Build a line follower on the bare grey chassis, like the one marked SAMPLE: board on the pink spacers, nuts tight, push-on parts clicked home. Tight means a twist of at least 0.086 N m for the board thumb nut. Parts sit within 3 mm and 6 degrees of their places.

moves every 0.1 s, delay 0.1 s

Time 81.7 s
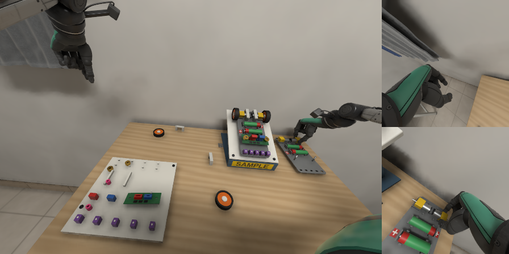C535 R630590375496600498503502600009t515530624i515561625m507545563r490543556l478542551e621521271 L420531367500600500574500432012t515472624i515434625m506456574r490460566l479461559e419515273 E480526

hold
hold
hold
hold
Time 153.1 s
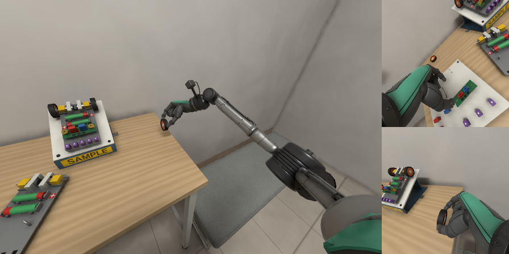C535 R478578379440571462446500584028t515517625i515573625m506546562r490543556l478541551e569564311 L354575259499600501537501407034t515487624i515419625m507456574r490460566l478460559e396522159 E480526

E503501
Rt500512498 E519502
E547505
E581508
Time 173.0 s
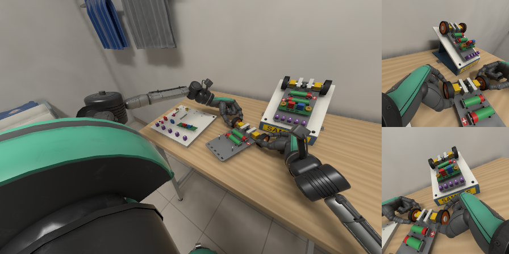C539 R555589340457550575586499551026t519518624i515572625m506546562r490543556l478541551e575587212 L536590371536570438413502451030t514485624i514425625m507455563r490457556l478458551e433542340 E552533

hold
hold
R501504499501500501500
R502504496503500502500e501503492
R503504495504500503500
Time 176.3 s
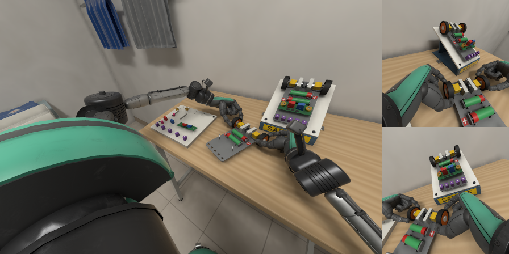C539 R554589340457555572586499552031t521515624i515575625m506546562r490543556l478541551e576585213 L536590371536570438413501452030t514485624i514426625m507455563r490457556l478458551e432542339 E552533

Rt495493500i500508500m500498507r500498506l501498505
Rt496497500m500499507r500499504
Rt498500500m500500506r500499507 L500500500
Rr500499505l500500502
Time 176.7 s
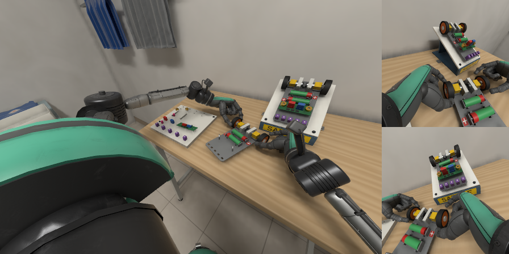C539 R554589340457555572586499552042t516507624i515585625m506543569r490541561l479539555e576585213 L536590371536570438413501451030t514485624i514426625m507455563r490457556l478458551e432542339 E552533

R500500500499500499500t500501500m500500503r500499503
R499501499496501498500r500500502l500500502e504495504
R499502499494501496500
R499502500492502495500l500500502
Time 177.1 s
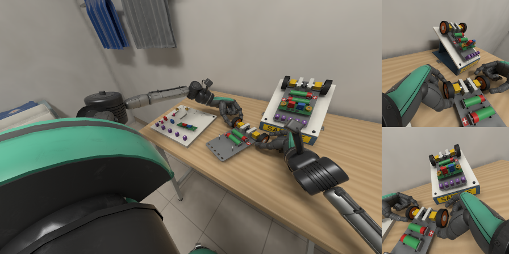C539 R554590340459558570586499551041t515508624i515585625m506543574r490540565l478539558e577584214 L536590371536570438413501451030t514485624i514426625m507455563r490457556l478458551e432542339 E552533

R498502500491502496500
R498502500491502496500
R498502499492501495500
hold
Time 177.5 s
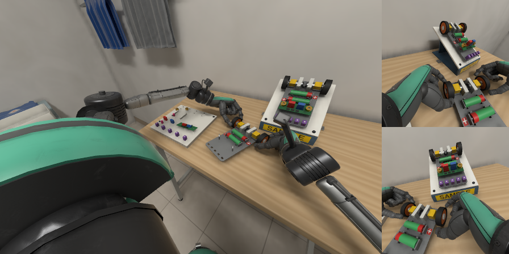C539 R554591340465569564587500549041t515508624i515585625m506543574r490541566l478539559e577581218 L536590371536570438413501451030t514485624i514426625m507455563r490457556l478458551e432542339 E552533

hold
hold
R500498500
R499496501t500503500i500497500
Rt500505500i500494500
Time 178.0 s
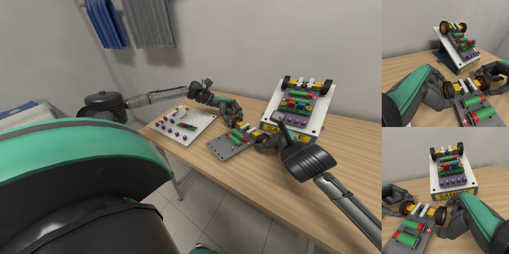C539 R554591339466571562587499549041t515508624i515585625m506543574r490541566l478539559e577580220 L536590371536570438413501451030t514485624i514426625m507455563r490457556l478458551e432542339 E552533

Rt500505500
Rt500504500i500495500
Rt500504500i500495500
Ri500495500
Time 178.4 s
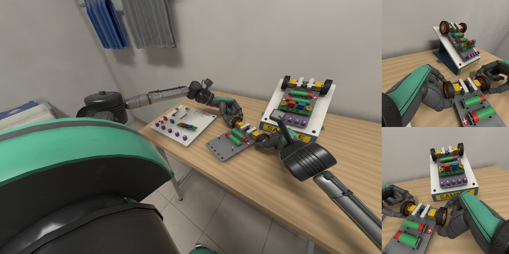C539 R554591340466571562587499549033t515514624i515579625m506543574r490541566l478539559e577580220 L536590371536570438413501451030t514485624i514426625m507455563r490457556l478458551e432542339 E552533

Ri501497500
Rt501512499i502488499m500500498r500500498l501500498
Rt501522496i502479496m500500497r500500497
Rt501525495i502476494m500500497l501501497
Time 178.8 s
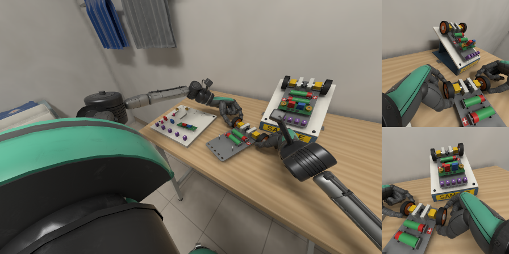C539 R554591340466571562587499549030t515515624i515576625m506543573r490541565l479539558e577580220 L536590371536570438413501451030t514485624i514426625m507455563r490457556l478458551e432542339 E552533

Rt502526495i503475494m500500497r500500497
R499499502m500500497r500500497l501500498
R498499503i503475494m500500497r500500497l500500498
R498500503m500500497r500500497l500500498
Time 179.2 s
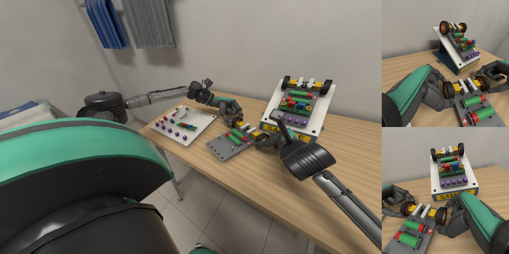C539 R553591340466571562587499549029t515516624i516576625m506543569r490540562l479540556e577580220 L536590371536570438413501451030t514485624i514426625m507455563r490457556l478458551e432542339 E552533

hold
Rt502526494m500500497r500501497l500501498
hold
Rt501520496i502481496 Lt502480497i503519496
Rt500507499i501493499m500500501r500499501l500499501 Lt501493499i501507499
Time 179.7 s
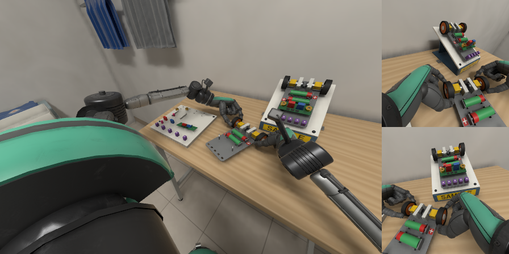C539 R553591341466571562587499549029t515516624i515576625m506543565r490541558l479541553e576580221 L536590371536570438413501451030t514485624i514426625m507455563r490457556l478458551e432542339 E552533

Rt500499500i500501500m500500502 Lt500501500i500499500
Rt500499500i500501500 Lt500501500
Rt500498500i500501500 Lt500502500i500498500
Rt500498500i500502500 Lt500502500i500498500
Rt500495500i500506500m500500501r500500501l500500501 Lt500505500i500494500m500500502r500501501l500501501
Ri500506500m500500504r500500502l501499502 Li500493500m500501506r500500503l501503503
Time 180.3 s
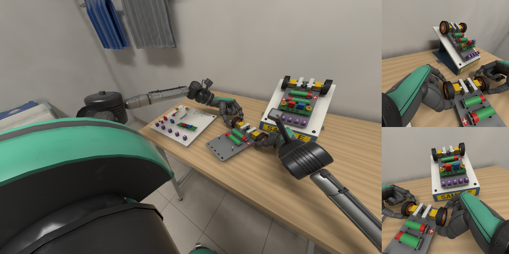C539 R553591341466571562587499549033t515513624i514578625m506543567r490540559l478540554e576580221 L536590371536570438413501451034t515488624i514423625m507455563r490457556l478458551e432542339 E552533

Rt500497500m500500505l501499503 Lt500502500r500502506l501502505
Rm500500505r500500502 Lm500500506r500501503
R501499499r500500502l500500502 Lm500500506r500503504
R503499495m500500502r500500502l500500502 L497500504i501500500r500502503l500500502
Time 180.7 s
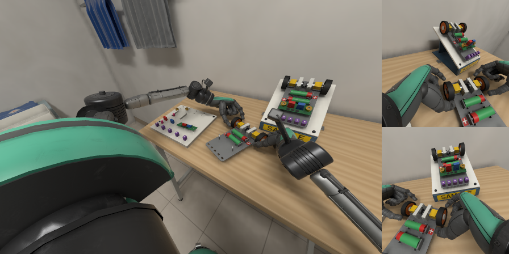C539 R553591341466571562587499549040t515509624i514584625m506543572r491540561l479539556e576580221 L536590371536570438413501451041t514492624i514416625m507456569r490459561l479461555e432542339 E552533

R505500490r500500502 L493501509501500501500
R505501488t500501500m500500501r500500502l500500502 L491501511t500499500r500500502l500500502
R505500488r500500502 L492500510l500500502
R503500492e505499494 L494500506r500500502
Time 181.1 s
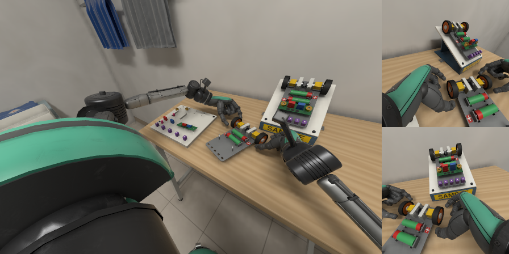C539 R555591337466571562587499549040t515509624i514585625m506543574r491540564l479539558e578581218 L534590374535570438413501451040t515491624i515416625m507456574r490461564l479461557e433542339 E552533

Rr499500501e503497498 Lr500499501l500500502
Lr500499501
Rr500500501
R500500500
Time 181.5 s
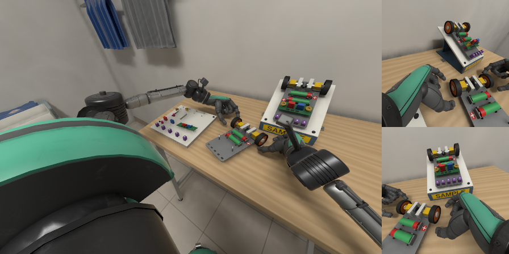C539 R556591336466571562587499549040t515509624i514585625m506543574r490540565l479539559e579580216 L533590375535570438413501451040t515491624i515416625m507456574r490460566l478461560e433542340 E552533

R500500500500501500500t500505500i501494500 Lt501495500i500506500
Rt500511500i501489500 Lt501489500i500511500
R500499500t500511500i501488500 L500500500t500489500i499512500
Rt500510500i500488500 Lt500490500i500512500
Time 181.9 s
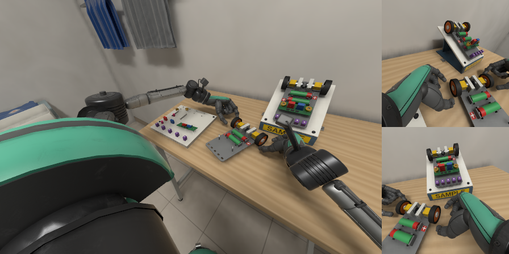C539 R556591336467571562588499548033t515514624i515579625m506543574r490540566l479539559e579581216 L533590375535571438413501452033t515486624i515421625m507456574r490460566l478461560e433542340 E552533

Rt500509500i500488500 Lt499491500i500512500
Rt500509500i500490500 Lt500491500i500505500
Rt500509500i500495500 Lt500491500i500506500
Rt500502499i500496499 Lt501496499i501507499l501500499
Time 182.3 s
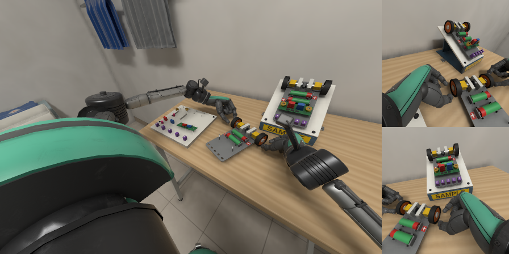C539 R556591336467571562588499548013t515526624i515564626m507543574r490540566l479539559e579580216 L533590375535571438413501451014t515474625i515435626m507456574r490460566l478461560e433542340 E552533

Rt501509498i502488497m500500498r500501498l500501499 Lt500499500i500503500l501500500
Rt499500500i500499500m499500500r499500500l500501500 Lt500497499i500503499
Rt501508498i501494498m500500499r500500499l500500499 Lt501489497i502510497m500500498r500500498l500500498
Rt499498501i498506502m500500501r500500501l500500501 Lt500499500i500501500m499500500r499500500l499500500
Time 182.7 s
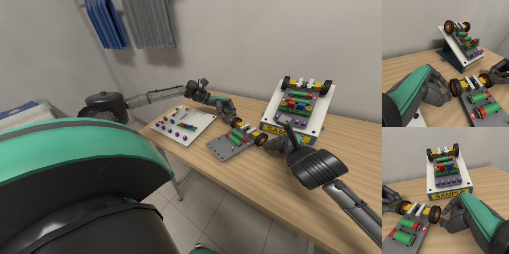C539 R556591336467571562588499548003t515533624i516557624m506543573r490540565l478539559e579580216 L533590375535571438413501452005t515469624i516440625m507456574r490460566l479461560e433542340 E552533

Ri499504501 Lt501495498i501505498m500500499r500500499l500500499
Lt499505502i498493502m500500502r500500501l500500501
Ri500502500 Li499494501m500500501
hold
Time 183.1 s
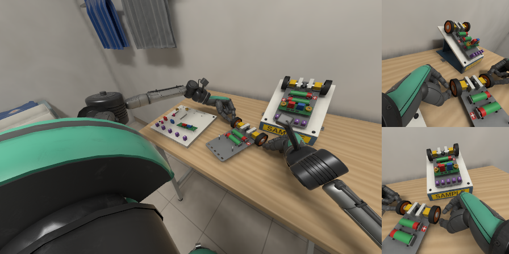C539 R556591336467571562588499548005t515532624i516561625m506543574r490540566l478539560e579580216 L533590375535571438413501452001t515466623i516442624m506456574r490460565l479461559e433542340 E552533

hold
R498500503500499500500 L502499497
R496499506 L504499494
R495499508 L505500492
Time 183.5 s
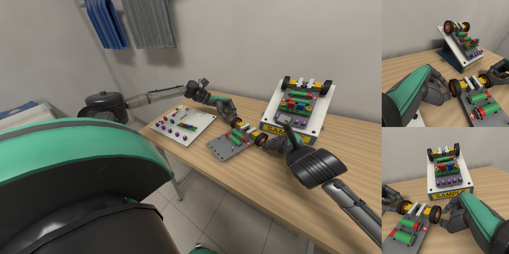C539 R555591337466571562587499549006t515532624i516561625m506543574r490540566l478539560e579580217 L533590375535571438413501452006t515468625i516439625m506456574r490460566l479461560e433542340 E552533

R495500508 L505500491
R495500508 L505500491
R493500510 L506501488
Rt502501500 L507502488t503500500
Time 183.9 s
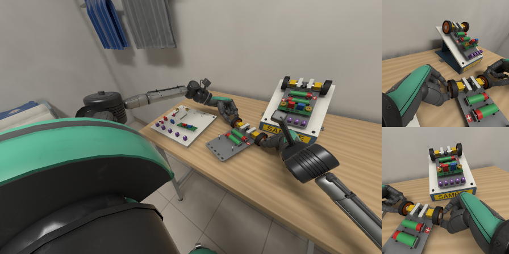C539 R555591339467571562588499548006t513531624i516561625m506543574r490540566l478539560e577580220 L534590373536571440413501450006t512468624i515438625m506456574r490460566l479461560e432542340 E552533

Rt504501500i500502501 L506502489
R495500501 L504502494t504501500i500501501
R498500496t505501500 L501502499t504499500i500500501
R501500492t506500501i500502501 L497501504t504493499i501505499m500500499r500500499l500500499
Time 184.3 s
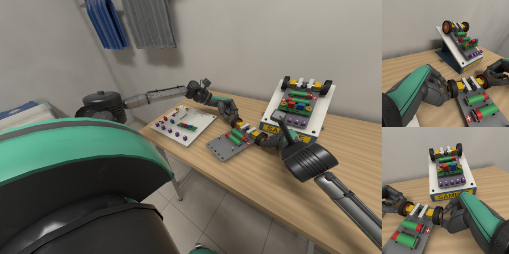C539 R555591339467571562588499548005t513532624i515561625m506543574r490540566l478539560e577580220 L534590373536571439413501450006t513468624i515438625m506456574r490460566l479461560e432542339 E552533

R504500490 L495500507t503488497i502510496m500500497r500500497l501500497
R504500492t500499500i499500500 L496499507t500502501i500499500m500500501r500500501l501500500
Rt498500500i500499500 Lt499506501m500500501r500500501l500500501
Rt497500500
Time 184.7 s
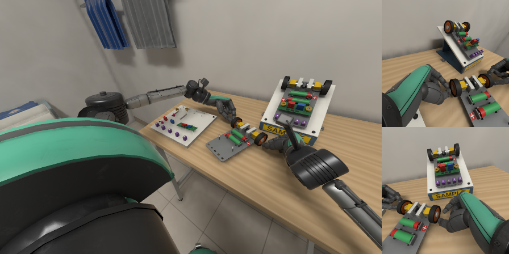C539 R556591336466571562587499549006t517532625i515563626m506543574r490540566l478539560e578581216 L533590375535571438413501452000t516463623i516442624m506456573r490460565l479461558e433542340 E552533

hold
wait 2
Rt500496500i499504500 Lt500506500i499494500
Rt500490500i499510500 Lt500511500i499489500
Rt500485500i499515500 Lt500516500i499484500
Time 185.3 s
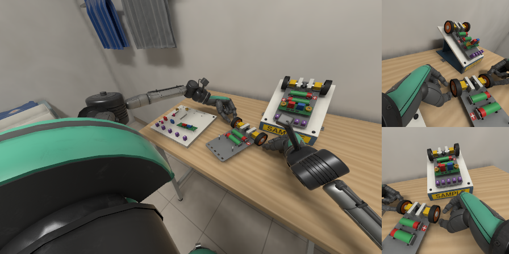C539 R556591336466571562587499549009t515530625i515564626m506543574r490540566l478539560e578581216 L533590375535571438413501452010t515471624i515436625m506456574r490460566l478461559e433543340 E552533

Rt500483500i500517500 Lt500517500i500483500
Rt500486499i500514499 Lt500513500i500487500
Lt500508500
hold
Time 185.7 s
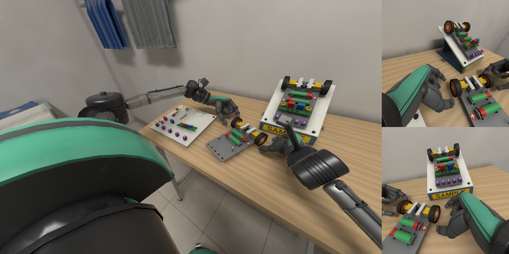C539 R556591336466571562587499549034t515513625i515581626m506543574r490540566l478539560e578581216 L533590375535571438413501452036t515488624i515418626m506456574r490460566l478461559e433543340 E552533

Rt500498500
hold
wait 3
R499499504e502497504 L501500497
R498499507500499500500 L503500495
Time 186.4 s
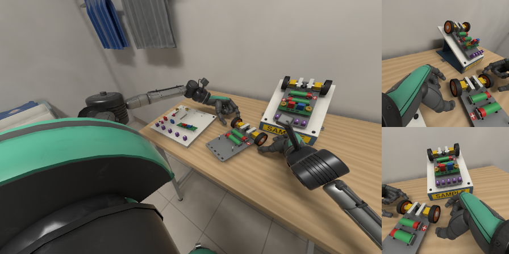C539 R556591336466571562587499549041t515509624i515585625m506543574r490540566l478539560e578581216 L533590375535571438413501451041t515491624i515415626m506456574r490460566l478461559e433542340 E552533

R497499509 L505500493
R496499509 L505499492
R495499509 L505500491
R495500508 L504500491
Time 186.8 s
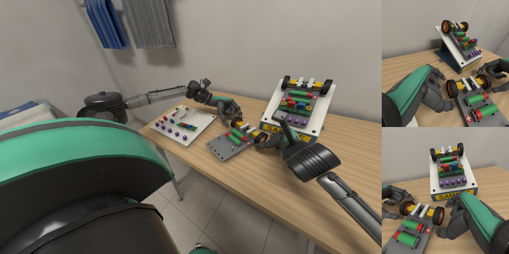C539 R554591340466571561587499550041t515509624i515585625m506543574r490540566l478539560e578579219 L535590372535571438413501451041t515491624i515415626m506456574r490460566l478461559e432542339 E552533

L503500494
R499499501
hold
Rt500503500i500497500 Lt500496500i500502500
Rt500506500i500494500 Lt500494500i500504500
